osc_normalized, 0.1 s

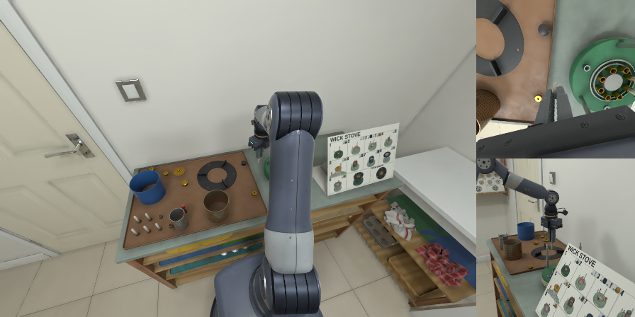R 563 -129 170, -1 0 -100, 38 -93 0, 8. Base. Head -16 45. Camera 19 131 747, 68 -19 -71, -27 -96 0

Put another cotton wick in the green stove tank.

[0.028, -0.146, 0.000, 0.000, 0.000, 0.000, 1.00, 0.000, 0.000, 0.000, 0.000, 0.000]
